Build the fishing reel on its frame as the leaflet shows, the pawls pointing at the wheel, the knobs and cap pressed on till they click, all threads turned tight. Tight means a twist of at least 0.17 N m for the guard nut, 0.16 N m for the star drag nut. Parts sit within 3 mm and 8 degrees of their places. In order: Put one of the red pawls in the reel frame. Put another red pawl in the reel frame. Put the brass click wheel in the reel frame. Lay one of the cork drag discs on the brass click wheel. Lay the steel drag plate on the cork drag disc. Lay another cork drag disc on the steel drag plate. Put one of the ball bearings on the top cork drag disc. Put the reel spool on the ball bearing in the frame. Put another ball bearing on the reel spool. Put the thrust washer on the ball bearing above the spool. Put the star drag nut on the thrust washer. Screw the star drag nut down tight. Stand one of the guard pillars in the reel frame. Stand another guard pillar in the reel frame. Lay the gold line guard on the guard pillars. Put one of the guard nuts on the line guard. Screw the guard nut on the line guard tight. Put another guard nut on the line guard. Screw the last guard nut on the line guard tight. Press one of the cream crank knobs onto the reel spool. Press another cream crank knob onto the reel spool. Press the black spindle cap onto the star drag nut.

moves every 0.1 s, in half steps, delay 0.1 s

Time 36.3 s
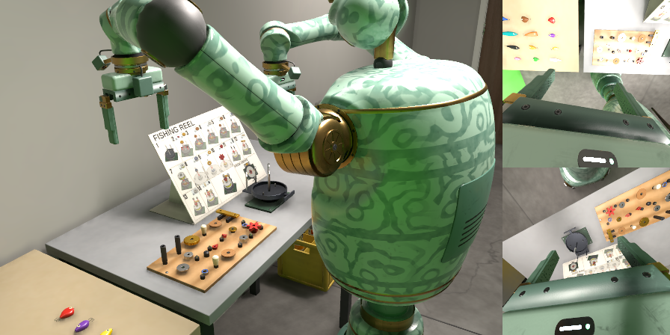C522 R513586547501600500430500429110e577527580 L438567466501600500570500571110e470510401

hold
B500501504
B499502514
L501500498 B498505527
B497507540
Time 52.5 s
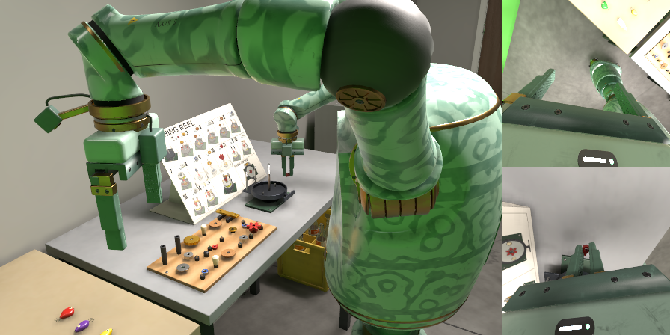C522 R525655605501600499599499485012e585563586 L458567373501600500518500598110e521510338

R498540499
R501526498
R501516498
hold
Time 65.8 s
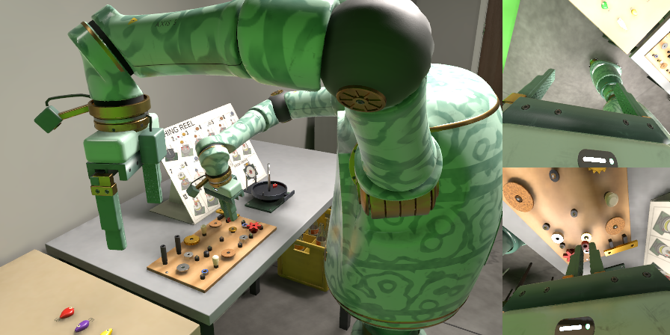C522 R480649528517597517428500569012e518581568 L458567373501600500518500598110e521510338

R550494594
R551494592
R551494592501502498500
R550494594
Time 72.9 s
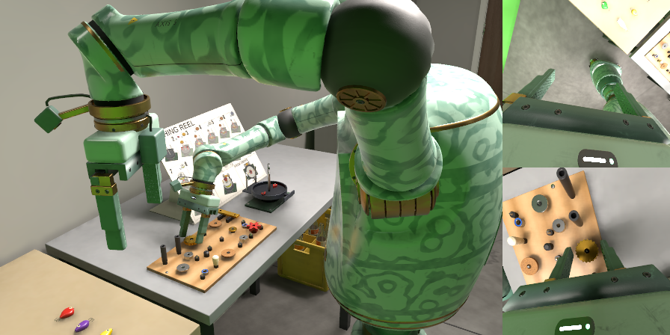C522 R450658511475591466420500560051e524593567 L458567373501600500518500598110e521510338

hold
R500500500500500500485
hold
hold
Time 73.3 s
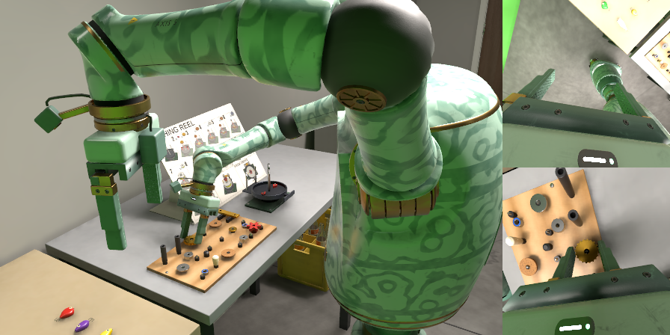C522 R450658511475591467420500560043e524594567 L458567373501600500518500598110e521510338

hold
hold
R502500501500500500490
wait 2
R501488498
R503476502
R511458513
R524446526
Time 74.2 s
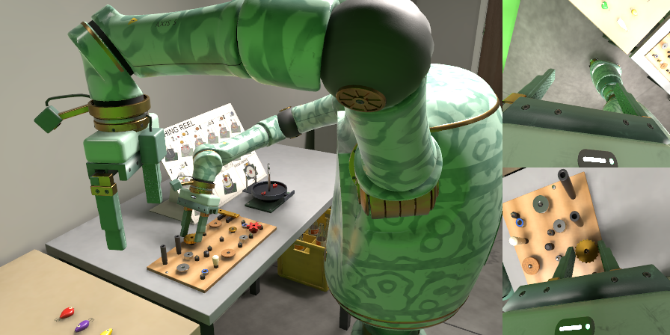C522 R451656511475591467420500560043e525593568 L458567373501600500518500598110e521510338

R542448547
R558460566
R565466577
R565466577
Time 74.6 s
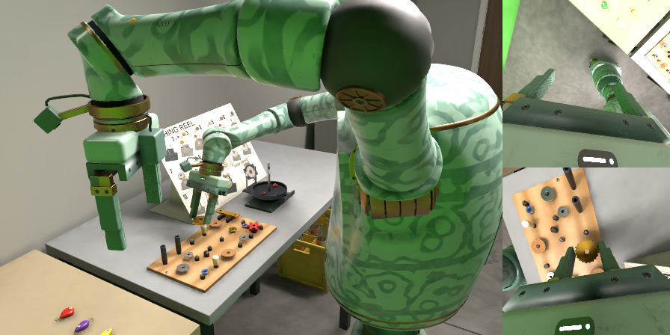C522 R459646520475591467420500560043e534586576 L458567373501600500518500598110e521510338

R566466576
R566466576
R566468576
R567468578
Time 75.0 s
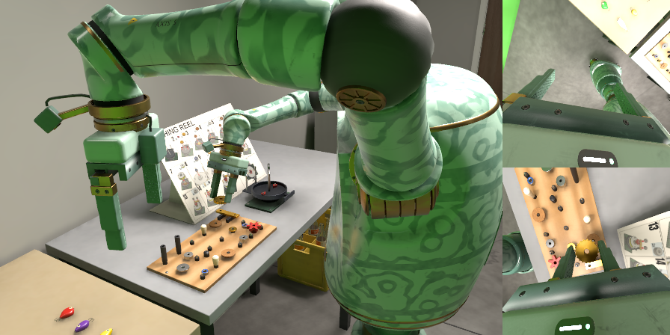C522 R472639536475591467420500560043e551578585 L458567373501600500518500598110e521510338

R567466578
R567466578
R565466577
R565466577
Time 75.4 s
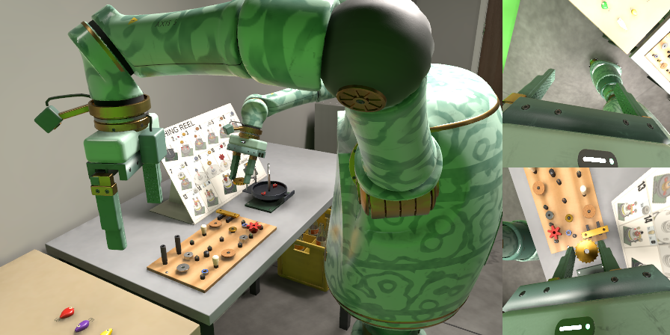C522 R486632553475591466420500560043e569567588 L458567373501600500518500598110e521510338

R566468576
R566468576
R560476570
R551488559e542484488
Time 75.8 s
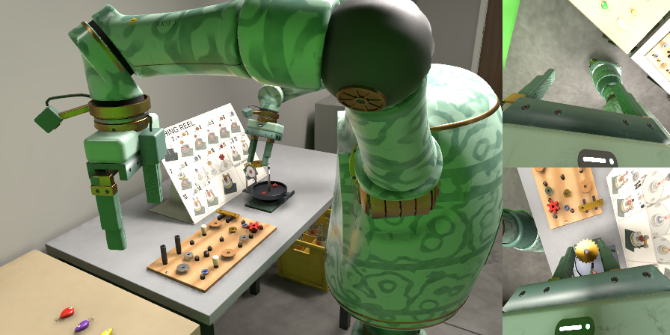C522 R500625569475591466420500560043e584557586 L458567373501600500518500598110e521510338

R530506535e520496494
R510518511500502500500
R502518501
hold
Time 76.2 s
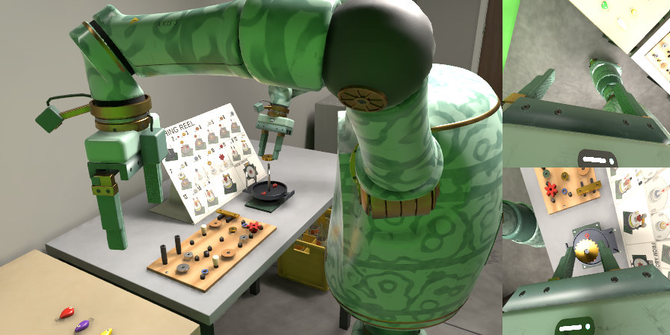C522 R507626577475591466420501561043e589555584 L458567373501600500518500598110e521510338

hold
hold
hold
hold
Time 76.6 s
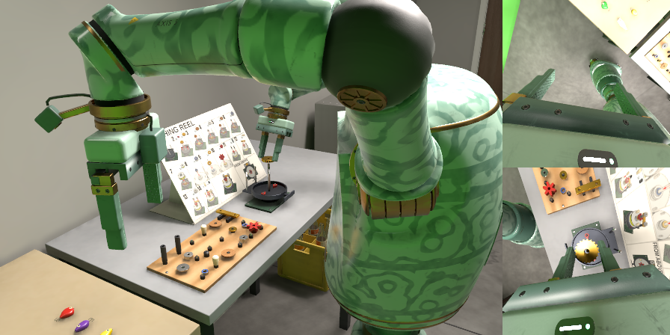C522 R507627577475591466421500561043e589555584 L458567373501600500518500598110e521510338

hold
R502506501
R502514501500498500500
R502514501
R500512500
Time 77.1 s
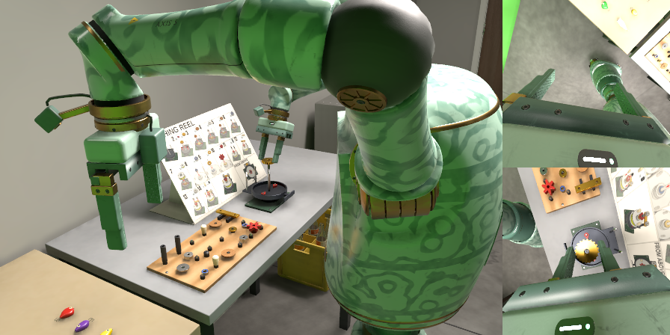C522 R507629577475591466420501560043e589555585 L458567373501600500518500598110e521510338

R500508500
R500506500
R500504500
hold
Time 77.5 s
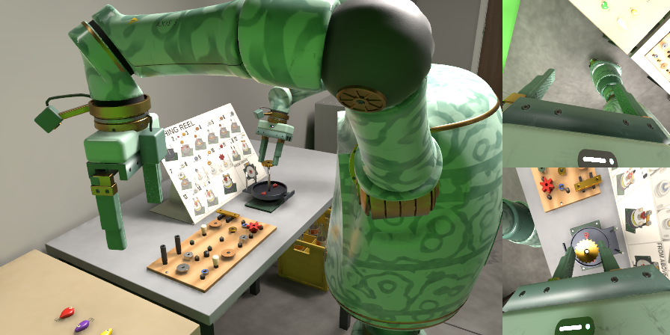C522 R507631577475591466420501560043e588556585 L458567373501600500518500598110e521510338

hold
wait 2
R500512500
R500526500
R502536501
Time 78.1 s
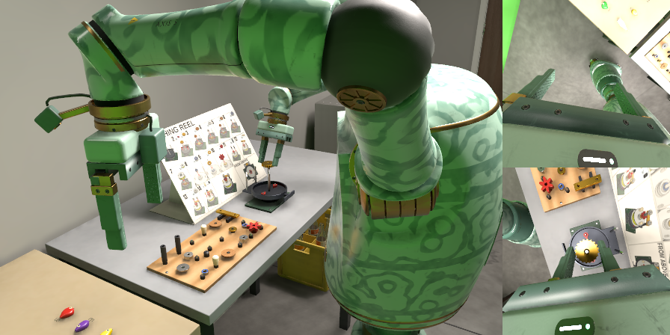C522 R506632577475591466420501560043e588556585 L458567373501600500518500598110e521510338

R502540501
R501542498
R501540498
R502542501
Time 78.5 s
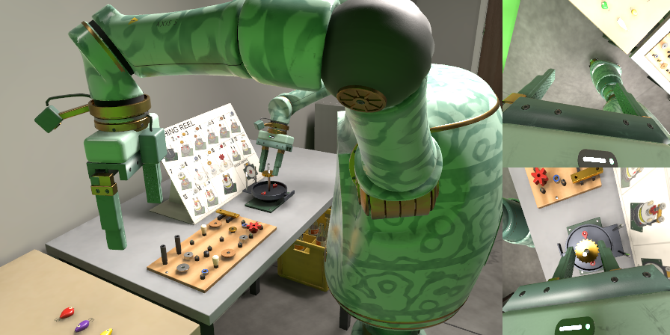C522 R507640577475591466420501560043e585558586 L458567373501600500518500598110e521510338

R500542500
R500540500
R500538500
R502528501
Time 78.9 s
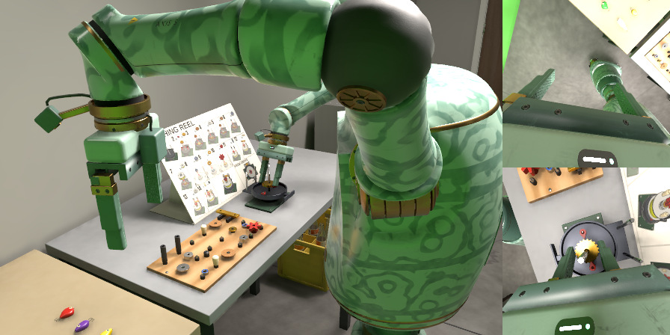C522 R507649577475591466420501560043e582561587 L458567373501600500518500598110e521510338

R502516501
R503506499
R501502498
hold
